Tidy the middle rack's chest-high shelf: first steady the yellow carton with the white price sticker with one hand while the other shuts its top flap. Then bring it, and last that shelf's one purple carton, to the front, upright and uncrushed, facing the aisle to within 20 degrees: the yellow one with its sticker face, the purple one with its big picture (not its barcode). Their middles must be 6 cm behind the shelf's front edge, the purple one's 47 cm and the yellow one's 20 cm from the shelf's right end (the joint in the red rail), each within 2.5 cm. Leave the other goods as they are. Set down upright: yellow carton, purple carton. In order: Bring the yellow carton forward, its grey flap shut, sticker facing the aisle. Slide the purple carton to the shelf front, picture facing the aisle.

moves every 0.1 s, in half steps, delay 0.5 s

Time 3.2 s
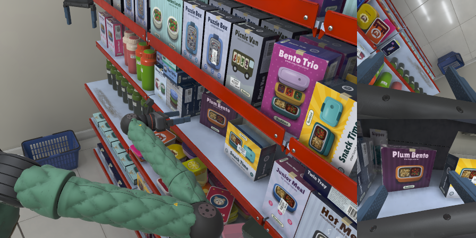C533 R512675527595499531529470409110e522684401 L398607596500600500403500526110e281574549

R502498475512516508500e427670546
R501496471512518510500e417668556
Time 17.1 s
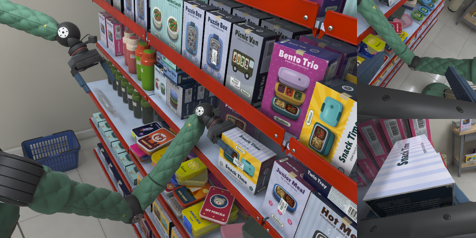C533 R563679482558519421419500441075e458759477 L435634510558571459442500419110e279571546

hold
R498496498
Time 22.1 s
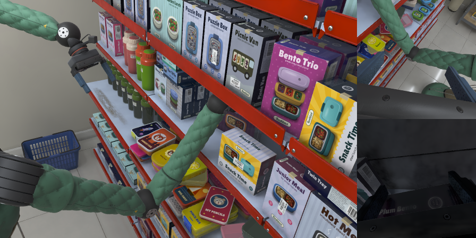C533 R581663552566524571573500432109e474746476 L435634510558571459442500419110e279571546

hold
hold
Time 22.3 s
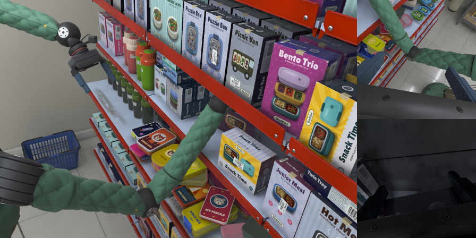C533 R582664553566524571573500432109e474747476 L435634510558571459442500419110e279571546

R498500498
R498502498498500500500
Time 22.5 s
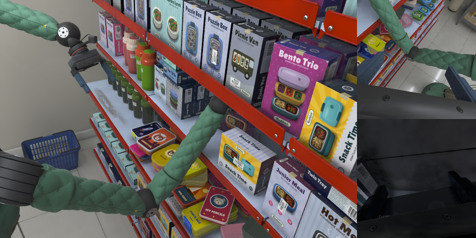C533 R582664553566524571573500432109e474747475 L435634510558571459442500419110e279571546

R494504499
R490504500
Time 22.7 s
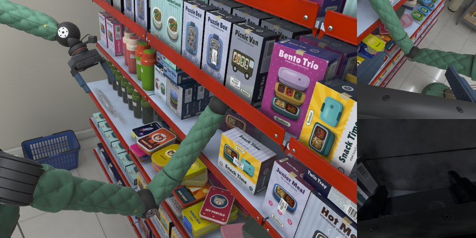C533 R582665553566524571573500432109e474747475 L435634510558571459442500419110e279571546

R481502497
R473502497
R463502497
R457502496498498500500
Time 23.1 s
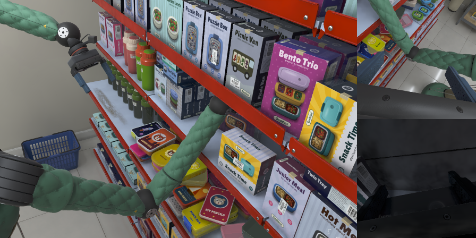C533 R581665553567524571573500432109e474747475 L435634510558571459442500419110e279571546

R452502495
R455504496
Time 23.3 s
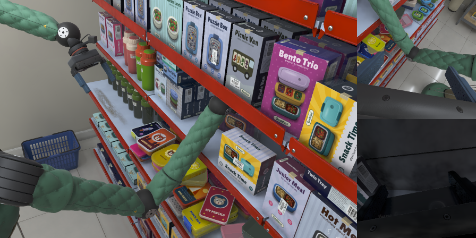C533 R580665553567523571573500431109e473748475 L435634510557571459442500419110e279571546

R453504497498498500500
R453504497
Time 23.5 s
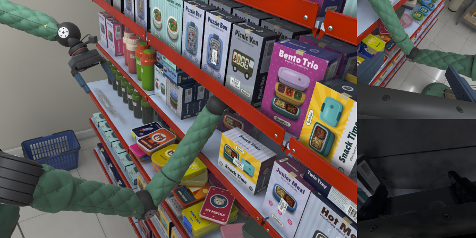C533 R577665552567523571573500431109e472749475 L435634510558571459442500419110e279571546

R452504495
R454504494498498500500
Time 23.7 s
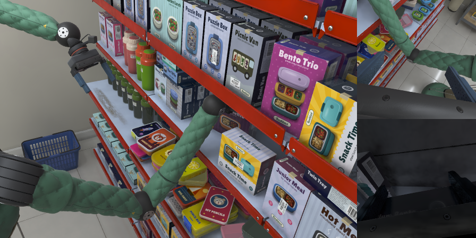C533 R573665552566523571573500432109e470751475 L435634510558571459442500419110e279571546

R454504494
R453504497
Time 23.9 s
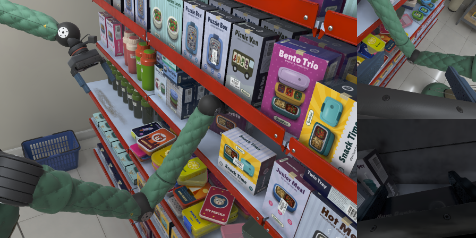C533 R569665551566523571573500432109e468753475 L435634510558571459442500419110e279571546

R453504497498498500500
R453504497
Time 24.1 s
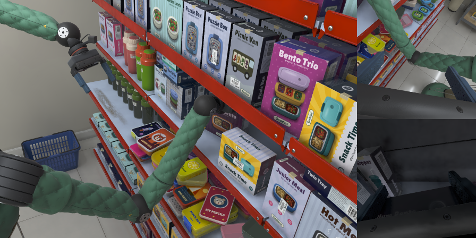C533 R564665551566523571573500432109e466755474 L435634510558571459442500419110e279571546

R454504494
R454504494
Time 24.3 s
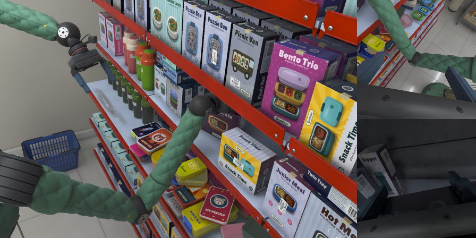C533 R560665550566523572574500432109e465756474 L435634510558571459442500419110e279571546

R458504493496502501500
R464504490496506501500
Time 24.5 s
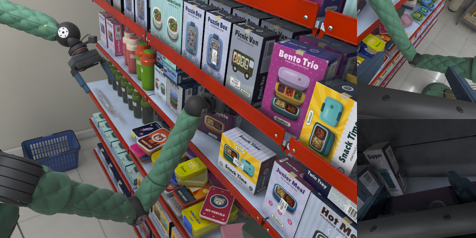C533 R555665550566523572574500433109e463758474 L435634510558571459442500419110e279571546

R473504487498512500500
R480504481498518500500
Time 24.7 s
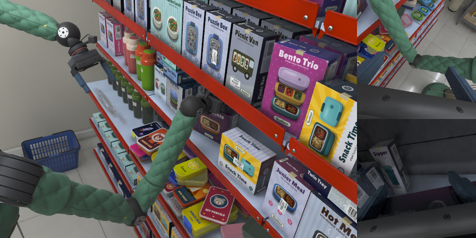C533 R551665549565523572574500433109e461759474 L435634510558571459442500419110e279571546

R488504480498522502500
R490504477496524503500
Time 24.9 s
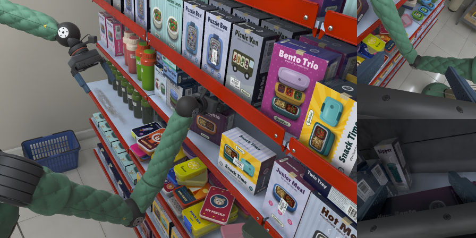C533 R547665549566523572574500432109e459760474 L435634510558571459442500419110e279571546

R492504477498526502500
R494504477498524502500
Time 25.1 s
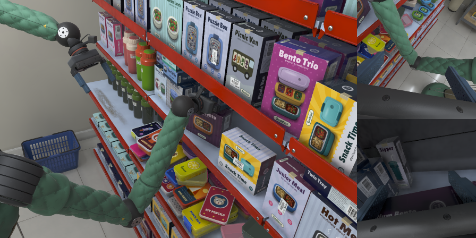C533 R545665547569523569571500429109e457761474 L435634510558571459442500419110e279571546

R495504483498518502500
R495502487498514502500
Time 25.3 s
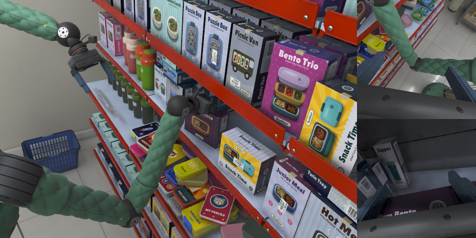C533 R544665545574523564565500424109e455762475 L435634510558571459442500419110e279571546

R496502491
R497502494500504502500
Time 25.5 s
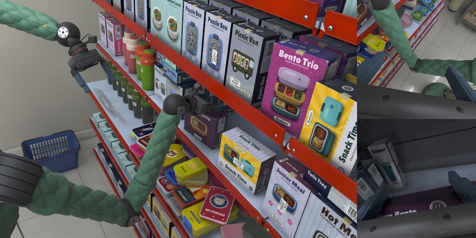C533 R543665543579523557558500419109e453763477 L435634510558571459442500419110e280571546

hold
hold
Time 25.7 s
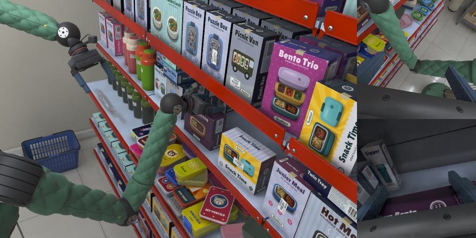C533 R543665542583523551553499415109e452763477 L435634510558571459442500419110e280571546

R497498496502502500500
R499490496504502497500
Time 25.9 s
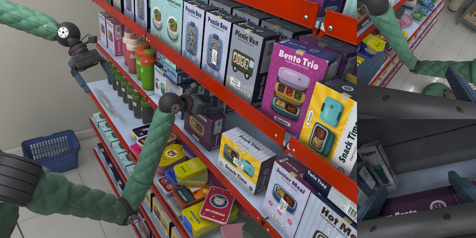C533 R543665541584523549551499414109e452763478 L435634510558571459442500419110e280571546

R499478496505502493500
R499466496506502491500
R495464497508502488500
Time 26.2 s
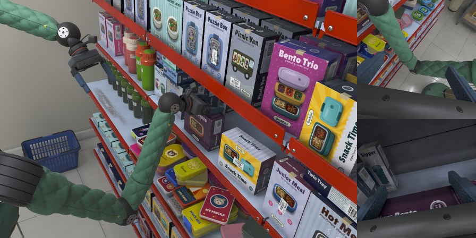C533 R543665541584523549551499414109e452763478 L435634510558571459442500419110e280571546

R489466494508500490500
R475476486505500493500
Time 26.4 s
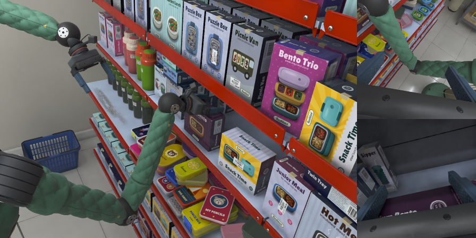C533 R543665541584522549550499414109e451763478 L435634510558571459442500419110e280571546

R459486477503500495500
R439492467
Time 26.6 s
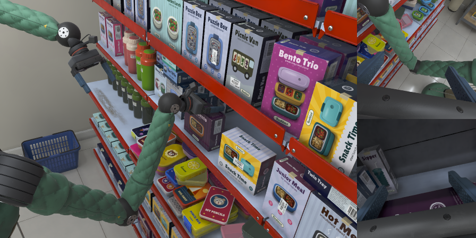C533 R543662541585518549550499413109e452763478 L435634510557571459442500419110e279571546

R423494459
R414496455
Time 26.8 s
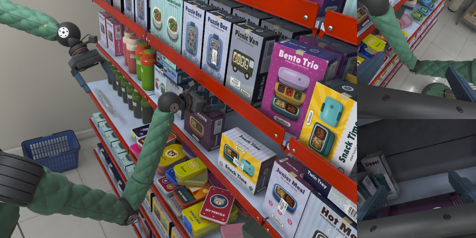C533 R542659540586513549550500413109e452763478 L435634510558571459442500419110e279571546

R412496453
R409496450
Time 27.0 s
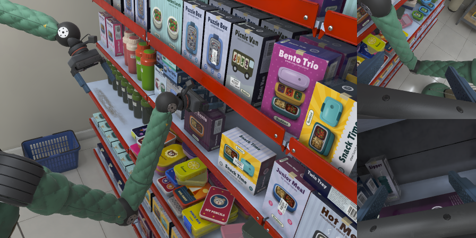C533 R539657538586511549550500413109e451764477 L435634510558571459442500419110e279571546

R412498451
R418496454
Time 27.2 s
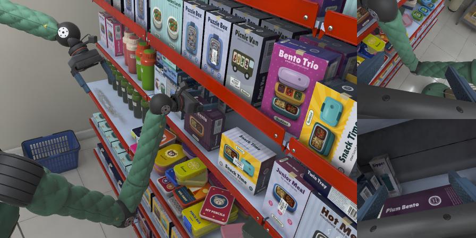C533 R531657534586511550550500413109e447766476 L435634510558571459442500419110e279571546

R432496462
R448496473
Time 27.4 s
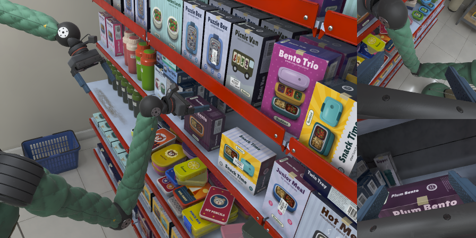C533 R522657529586511550550500413109e444769475 L435634510558571459442500419110e279571546

R466498482
R482496491
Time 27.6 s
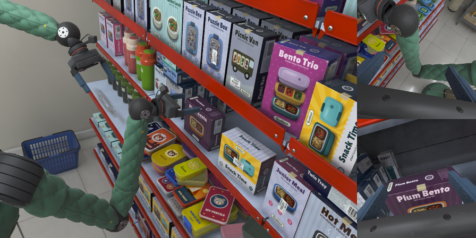C533 R513657524586511550550500413109e440771474 L435634510558571459442500419110e279571546

hold
R498496498
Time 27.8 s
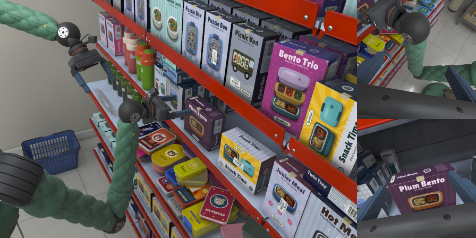C533 R506657520586511550550500413109e438772474 L435634510558571459442500419110e280571546

hold
hold
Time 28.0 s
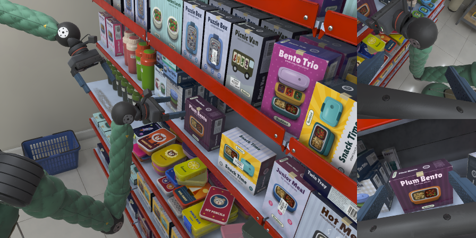C533 R503657518586511549550500413109e436773474 L435634510558571459442500419110e280571546

hold
hold
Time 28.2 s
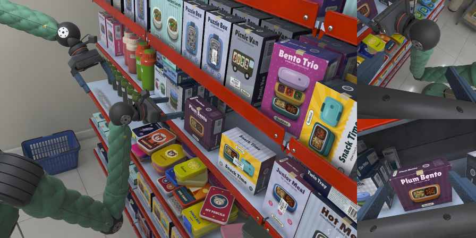C533 R502657518586511549550500413109e436773474 L435634510557571459442500419110e280571546

hold
hold
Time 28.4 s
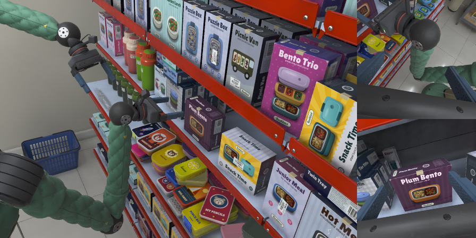C533 R502657518586511549550500413109e436773474 L435634510557571459442500419110e280571546

hold
hold
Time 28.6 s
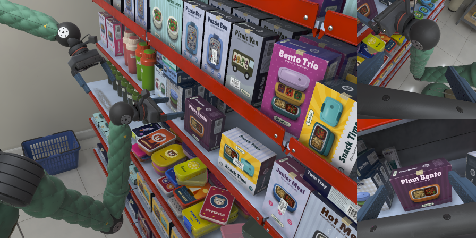C533 R502657518586511549550500413109e436773474 L435634510558571459442500419110e280571546

hold
hold
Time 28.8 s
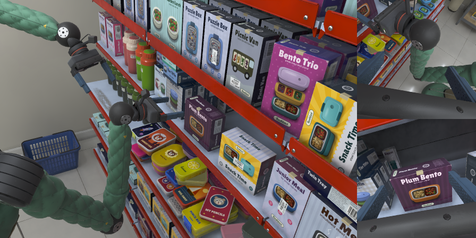C533 R502657518586511549550500413109e436773474 L435634510558571459442500419110e280571546

done
